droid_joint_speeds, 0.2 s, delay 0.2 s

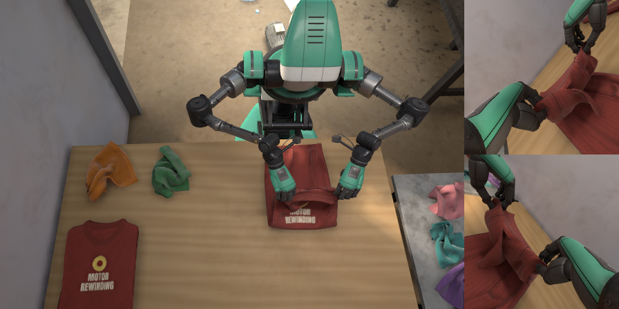R joints 119 47 -78 103 75 -66 33, 622 -89 987, 19 8 -98, 87 44 20, 1, tips 17 45 122, 20 62 126, 4 60 126, -13 55 122, -28 55 109. L joints 114 50 -72 106 73 -70 35, 612 108 982, 18 -7 -98, -90 40 -19, 2, tips 17 -46 120, 20 -63 126, 4 -62 125, -13 -57 122, -27 -58 109. Torso joints 109. Base. Camera 986 -292 2176, -40 0 -92, 0 100 0

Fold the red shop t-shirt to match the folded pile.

[0.00, 0.00, 0.00, -0.01, 0.00, 0.00, 0.00, 1.00, 0.000, 0.000, 0.000, 0.000, 0.000, 0.000, 0.000, 0.000, 0.000, 0.000, 0.000, 0.000, 0.000, 0.000, 0.000, 0.00, 0.00, 0.00, -0.01, 0.00, 0.00, 0.00, 1.00, 0.000, 0.000, 0.000, 0.000, 0.000, 0.000, 0.000, 0.000, 0.000, 0.000, 0.000, 0.000, 0.000, 0.000, 0.000, 0.000, -0.084, 0.000, 0.00]
